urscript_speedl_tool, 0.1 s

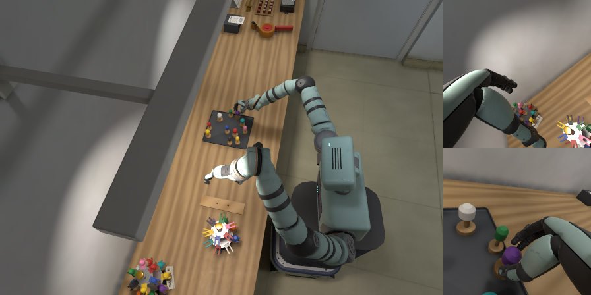R 15 1437 1062, -34 93 -15, -41 0 91, 37, tips 12 15 105, 18 64 106, 3 65 106. L -41 858 366, 0 100 0, 99 0 -11, 81, tips 13 10 103, 18 -89 104, 3 -90 105. Base. Camera 1498, -5 87 49, 100 6 0

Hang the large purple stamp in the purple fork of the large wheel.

speedl(in_tool([0.000, 0.000, 0.000, 0.00, 0.00, 0.00]), a=5) # right
rq_move(166) # right
set_thumb([-0.001, 0.069, 0.000]) # right
set_index([-0.010, -0.071, 0.000]) # right
set_middle([0.000, -0.061, 0.000]) # right
speedl(in_tool([0.000, 0.000, 0.000, 0.00, 0.00, 0.00]), a=5) # left
rq_move(0) # left
set_thumb([0.000, 0.000, 0.000]) # left
set_index([0.000, 0.000, 0.000]) # left
set_middle([0.000, 0.000, 0.000]) # left
set_base([0.000, 0.000, 0.00])
